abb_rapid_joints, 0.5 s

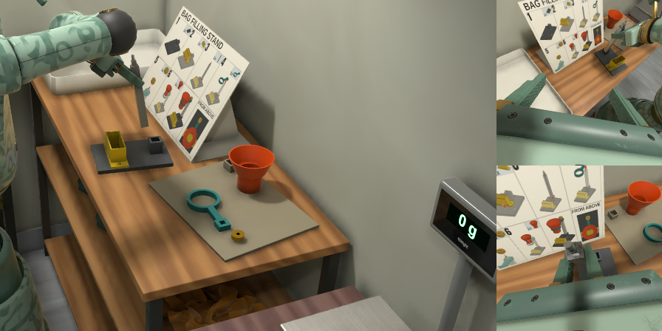R joints 103 -18 -109 91 90 -116 -29, 461 128 187, 75 -10 -66, -2 -99 13, 19. L joints -49 52 83 125 145 -94 165, 308 449 308, 59 -50 -63, -67 -74 -4, 110. Torso joints 308. Camera 103 -1533 1003, 32 79 -52, 94 -33 8
T_ROB_R: MoveAbsJ [103.0,-17.9,-108.5,91.3,90.0,-116.2,-29.4], vmax, fine, tool0;
T_ROB_R: g_MoveTo 19.5;
T_ROB_L: MoveAbsJ [-48.7,51.6,83.3,124.6,145.5,-93.6,165.5], vmax, fine, tool0;
T_ROB_L: g_MoveTo 110.0;
Set_torso [307.5];

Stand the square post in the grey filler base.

T_ROB_R: MoveAbsJ [101.8,-10.7,-110.7,95.6,85.2,-113.1,-31.6], vmax, fine, tool0;
T_ROB_R: g_MoveTo 0.0;
